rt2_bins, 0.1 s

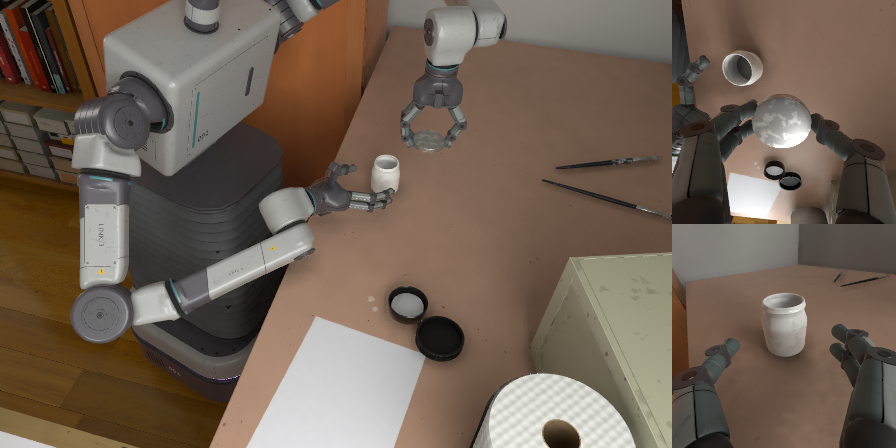R 473 69 866, 31 92 -23, 95 -32 1, 103, tips 0 -60 146, 12 60 147, -12 60 147. L 581 117 998, 0 -1 -100, 91 42 -1, 55, tips 0 35 145, 12 -36 146, -12 -38 146. Camera 919 -801 1728, -36 60 -71, 85 53 1

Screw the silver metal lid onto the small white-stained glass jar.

0 133 141 124 128 128 128 57 128 128 128 128 127 128 128 127 128 128 128 128 128 128 128 175 128 128 128 128 128 128 128 128 128
